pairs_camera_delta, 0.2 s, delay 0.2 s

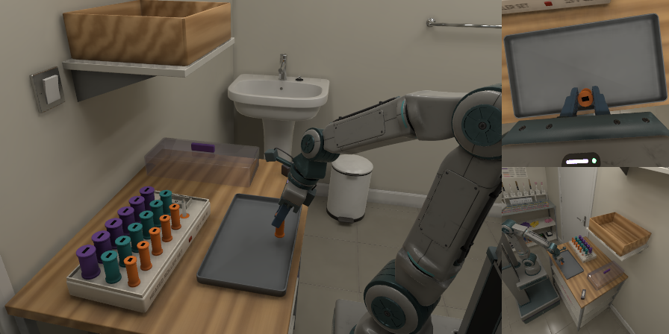R 68 125 948, -37 77 52, 26 -45 86, 24. Base. Camera 1450, 1 -89 -46

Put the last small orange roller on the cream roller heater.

position x=-75 y=-49 z=-5 rotation rx=-0.1 ry=+1.0 rz=+0.3 grip=-6
